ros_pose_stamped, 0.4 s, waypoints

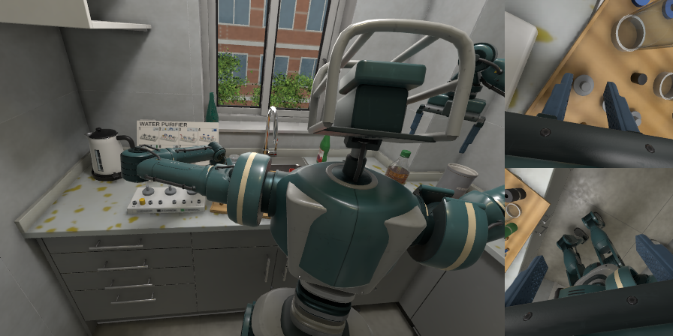R 281 -249 459, 0 0 -100, -47 -88 0, 110. L 420 416 94, 42 0 -91, 52 -82 24, 39. Base. Camera -428 116 686, 85 17 -50, 24 -97 7
right_pose: {position: {x: 0.2806, y: -0.2487, z: 0.4595}, orientation: {x: -0.970, y: 0.243, z: -0.001, w: 0.002}}
right_gripper: {position: 0.1100}
left_pose: {position: {x: 0.4201, y: 0.4161, z: 0.0939}, orientation: {x: 0.931, y: 0.293, z: 0.207, w: 0.064}}
left_gripper: {position: 0.0394}
base: {forward: 0.0000, left: 0.0000, turn_left: 0.000}

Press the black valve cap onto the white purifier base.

right_pose: {position: {x: 0.2804, y: -0.2485, z: 0.4594}, orientation: {x: -0.970, y: 0.243, z: -0.001, w: 0.002}}
left_pose: {position: {x: 0.4754, y: 0.3310, z: 0.0761}, orientation: {x: 0.957, y: 0.114, z: 0.267, w: -0.015}}
base: {forward: -0.0001, left: 0.0001, turn_left: 0.000}
